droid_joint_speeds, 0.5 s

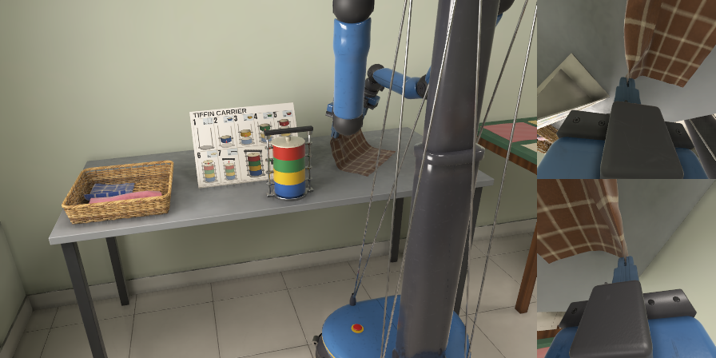R joints -12 28 68 5 -77 -122, 659 -73 140, 30 15 -94, 68 66 32, 2. L joints -19 6 101 -9 -103 -28, 477 113 140, 12 12 -99, -70 -70 -17, 2. Torso joints 791. Base. Camera -1111 694 715, 89 -17 -42, -20 -98 -4

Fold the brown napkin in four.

[0.00, 0.00, 0.02, 0.00, -0.02, 0.00, 1.00, 0.00, 0.00, 0.01, 0.00, -0.02, 0.00, 1.00, -0.007, 0.000, 0.000, 0.000]
